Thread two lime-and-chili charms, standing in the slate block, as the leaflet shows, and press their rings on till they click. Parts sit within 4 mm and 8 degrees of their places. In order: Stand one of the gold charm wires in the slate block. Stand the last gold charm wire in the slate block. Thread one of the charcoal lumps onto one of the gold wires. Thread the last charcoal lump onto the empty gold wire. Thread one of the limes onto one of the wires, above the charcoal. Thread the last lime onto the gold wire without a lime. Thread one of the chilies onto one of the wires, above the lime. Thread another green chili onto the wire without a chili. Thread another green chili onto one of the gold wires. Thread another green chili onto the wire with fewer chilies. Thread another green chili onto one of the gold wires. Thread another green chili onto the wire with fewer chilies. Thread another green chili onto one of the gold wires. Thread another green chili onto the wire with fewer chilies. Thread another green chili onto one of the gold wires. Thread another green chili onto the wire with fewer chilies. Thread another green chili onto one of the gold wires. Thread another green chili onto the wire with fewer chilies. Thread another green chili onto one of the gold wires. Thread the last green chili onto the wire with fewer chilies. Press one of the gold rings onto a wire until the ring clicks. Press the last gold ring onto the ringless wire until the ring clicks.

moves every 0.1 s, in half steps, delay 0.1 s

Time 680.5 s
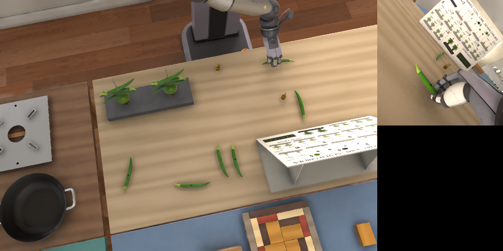C572 R567769401508600496518495402006t513531604i520550605m505548605r491535549e496685417

R394420459r500501498e371454533
R389422455e367458543
R385424455500502500500e367466553
R383426452e372476560
R383428450e378484568
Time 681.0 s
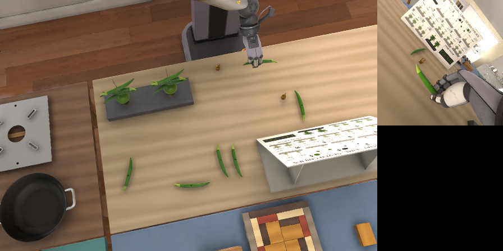C572 R543752391508600495517494402006t513531604i520550605m505548605r491536547e470677426

R384428448502502502500e386496569
R384430446
R387430445500504500500
R387430443
R387430441
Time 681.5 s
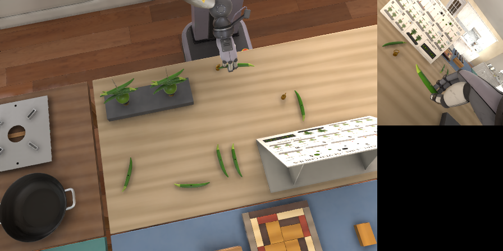C572 R522740381508600496515494401006t513531604i520550605m505548605r491536547e450678439

R388430439500502502500
R388432437500502502500
R388432437t500514495i499493498r500501499e463526533
R383436440500502502500
R378440445
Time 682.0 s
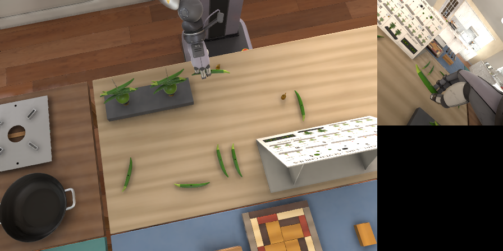C572 R500727368508600496514495401006t513531604i520550605m505549605r491536547e440682448

R373444452500504500500
R369452460
R365458469
R362466479
R358472488500502502500
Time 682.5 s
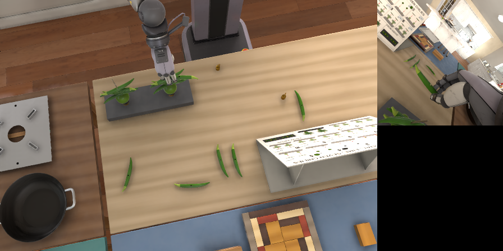C572 R471717360508600496512495401006t513531604i520550605m505549605r491537546e436686452

R356478496
R356484504
R355488510500502500500
R358492515
R366496518500502500500
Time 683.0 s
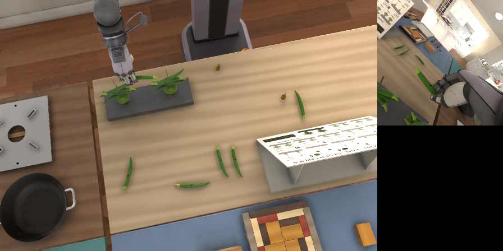C572 R442714360508600495511495401006t513531604i520550605m505549605r491537546e432692456

R384498518500502502500
R409498517
R443498511
hold
hold
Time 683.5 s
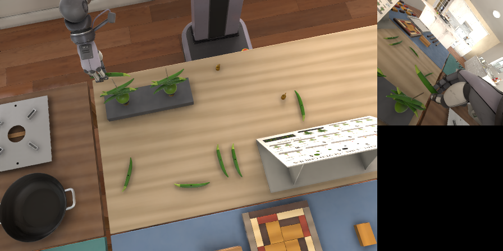C572 R427714362508600495511494401006t513531604i520550605m505549605r491537546e431693458

hold
hold
hold
hold
hold
hold
hold
hold
R504498501
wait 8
R502512502
R500524502500498498500t500513495i498492497
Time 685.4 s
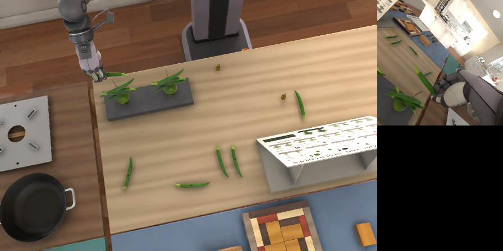C572 R427714362507600495511494401006t513531604i520550605m505549605r491537546e431693458

R498530502
R498526500
R500520500
R502518500
R504520503
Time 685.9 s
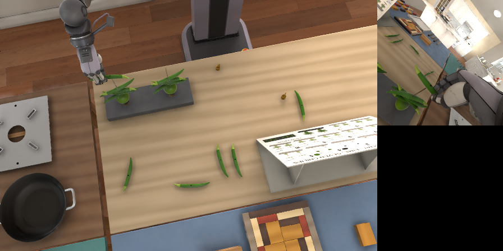C572 R427719362508600495511495401006t512530604i519549605m505548605r491537546e430696458

R502528502
R502542500
R502556500
R502566500
R502566500
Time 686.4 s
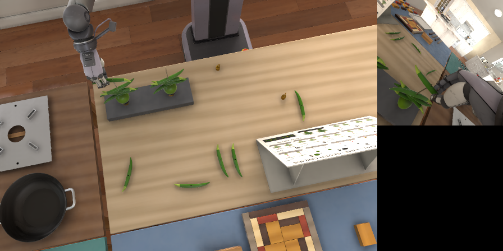C572 R427728362508600496511495401006t512530604i519549605m505548605r491537546e429699459

R502556502
R502542500
R504524503
hold
hold
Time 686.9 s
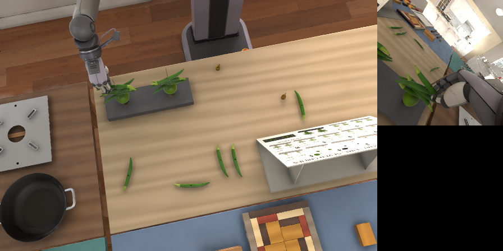C572 R427736362508600495511495401006t512530604i519549605m505548605r491537546e428702460

R502500500
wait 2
R502496500t501510497i500495498m500494497
R502494500t500504499i500498499m500498499
Rt500499500i500501500m500501500
Rt500498500i499502500m500502500
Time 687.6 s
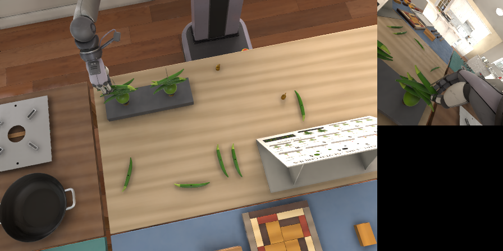C572 R427736362508600495511495401008t512529605i519550605m505549605r491537546e429702460

Rt500497500i499503500m500503500
Rt500496500i500504500m500504500
Rt500496500m500505500r500499504
hold
Rt501499500i501501501r500499504
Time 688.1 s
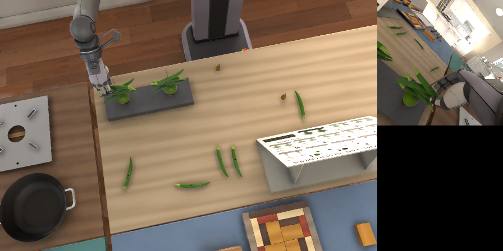C572 R427736362508600495511495401017t512524605i519554605m505554605r491536548e429702460

R502498502r500499504
R502494502t501496500i501503500m500503500r500499504
R499478504t500492500i500508500m500508500r500499504
R498460508i500507500
R498454528500506502500m500504500
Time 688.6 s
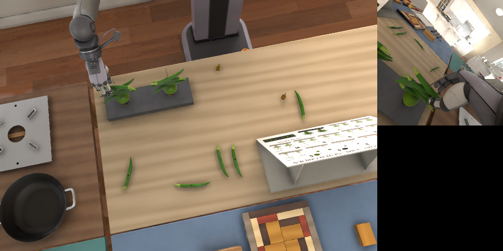C572 R427735363508600496511495401029t513519605i520560606m505561605r491534555e429701460

R502460553500512502500
R516476585499522504500e480588561
R534486607501532504500
R559494614501546506500
R582492608500556508500
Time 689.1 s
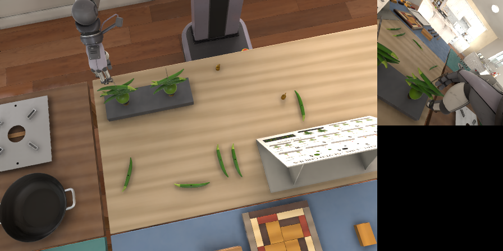C572 R429729375506600495500495400034t512516605i520563606m505563605r491534555e426717471

R610492585500560508500
R630492563502562509500
R644494545502560509500
R648496536503556507500
R646498535503548507500
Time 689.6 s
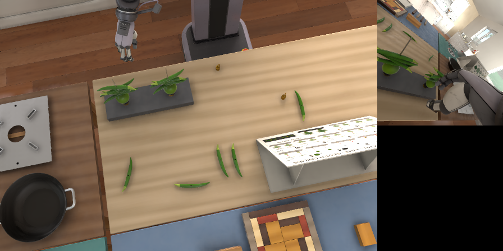C572 R451728390498600495461495408034t512516605i520563606m505563605r491534555e426715472

R637498538503540505500
R617500538502528502500
R591502534
R557502523
hold
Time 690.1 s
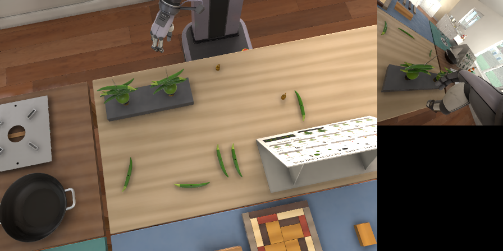C572 R475728397494600496442494419034t512516605i520563606m505563605r491534555e429699459

R511500506
hold
hold
hold
B502502500
R502498500 B508509500
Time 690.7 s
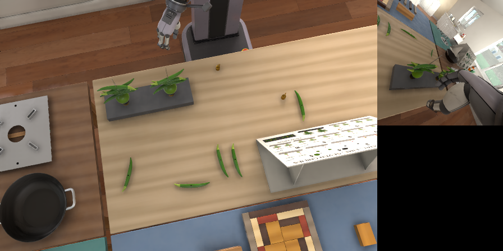C572 R477728398495600497442494419034t512516605i520563606m505563605r491534555e430698459

B516519500
B524530500
B531538500
B536544499
B540548499
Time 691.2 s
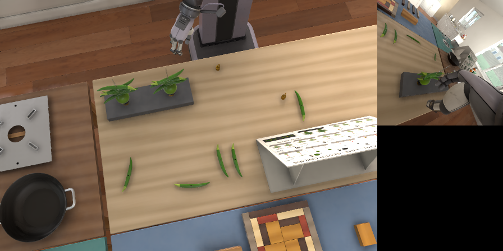C572 R495728388495600497442494419034t512516605i520563606m505563605r491534555e448698449

B541550500
B541550500
B539547500
B535542500
B529535500
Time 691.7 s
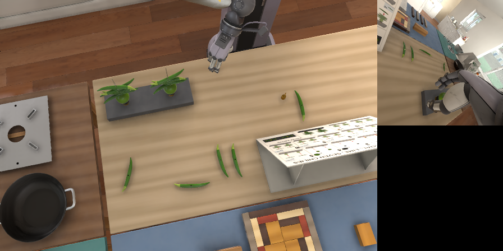C572 R522728373495600497442494419034t512516605i520563606m505563605r491534555e476698433

B521526499
B513516499
hold
hold
R502500502 B500500500
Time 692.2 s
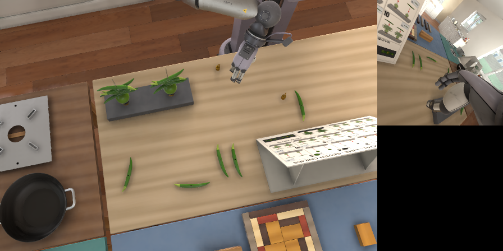C572 R532728367495600497441494419034t512516605i520563606m505563605r491534555e485698428

R520512500
R547526497
R576546495
R597562495500502500500
R615576494502512500500
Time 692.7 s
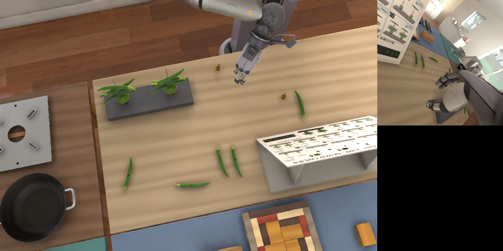C572 R539733367495600497441494419034t512516605i520563606m505563605r491534555e490692421

R626584494504524503500e619434371
R630586493505542503500e656448360
R634584494505558505500e688462366
R638576493507572505500e709474384
R642572494507578505500e721484413
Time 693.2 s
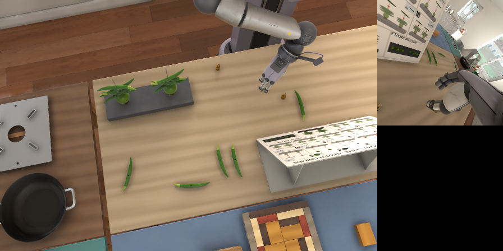C572 R566751365492600503421495439034t512516605i520563606m505563605r491534555e520680396

R640568493507576504500e712502440
R634568494505566503500e693516465
R607564495504548501500e649532479
R578560497502530500500e602538488
R543542498500516498500e555532492
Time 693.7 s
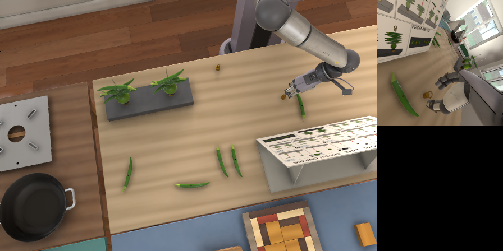C572 R588763364491599510403494475034t512516605i520563606m505563605r491534555e556684387

Re521518496
R508508502
hold
hold
hold
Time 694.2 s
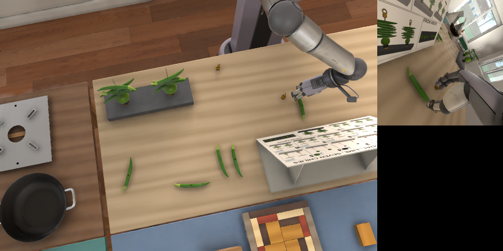C572 R592767364493599511402495479034t512516605i520563606m505563605r491534555e559686387

hold
hold
hold
R500498502
R498498502
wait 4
R502510502500500502500t500507500i500494500m500495500
R502522502
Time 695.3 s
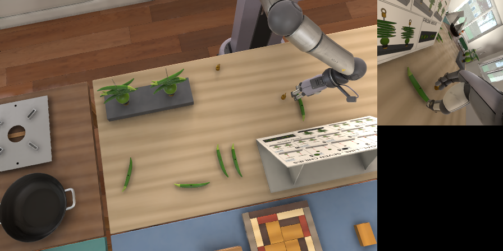C572 R592767364493599511402495479034t512516605i520563606m505563605r491534555e558686387

R502536502t500507500i500494500m500494500
R500544502t500506500i500494500m500494500
R500540502500498500500t500505500i500494500m500494500
R500532502t500505500i500494500m500494500
Rt500505500i500493500m500494500
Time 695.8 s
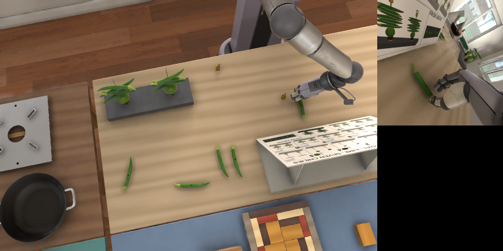C572 R592774364492599511402495479014t513526605i520552606m505553606r491534555e561690386

R502508500t500506500i500493500m500494500
Rt500502499i500497499m500498499
Rt501507497i499496498m500497498
Rt502512495i499494497m500495497r500500497
Rt502516494i499493497m500494497
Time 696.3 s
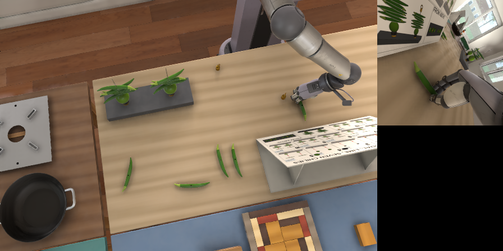C572 R592776364492599511402495479007t512529604i520548606m505549605r491534555e561691386

hold
Rt502514495i498493497m499494497r500500498
Rr500500498
Rr500500498
R500498502
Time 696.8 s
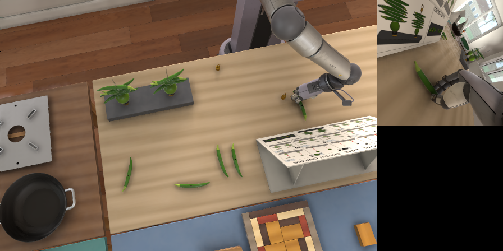C572 R592776364492599511402495479006t512530604i520548605m505549605r491534551e561691386

R491482502r500501498e484494499
R479460502
R457434500500494500500
R435416499500486500500r500501498
R415406497500478500500e405426528
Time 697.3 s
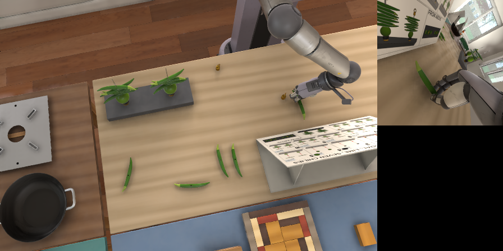C572 R588770364492599511403495477006t512530604i520548605m505549605r491535549e554685387

R403402497500470502500e388426539
R394404497500464502500e378432549
R393406497500458502500e372440560
R391410495500456500500e368452572
R389412494500452500500e361466584
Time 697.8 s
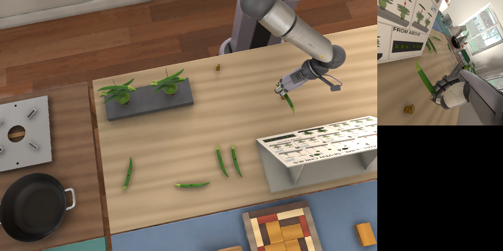C572 R568751362490599508410494456006t512530604i520548605m505549605r491536547e530671396

R385414491500450500500e359484594
R383416491500446502500e355506604
R382420487500444502500e358532608
R381426482502444502500e362562609
R380436480502442502500e370606601
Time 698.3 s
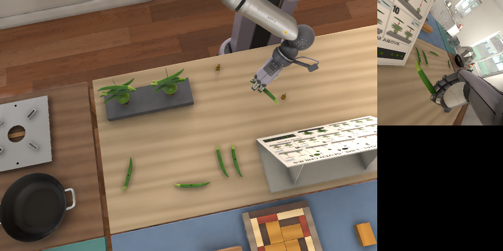C572 R545734360488599504431495428006t512530604i520548605m505549605r491536547e502673417

R376444477500442502500e384646589
R371454481500442502500e402678582
R364464487500444502500
R359472503500446502500e455668575
R356476516499448504500e475640577
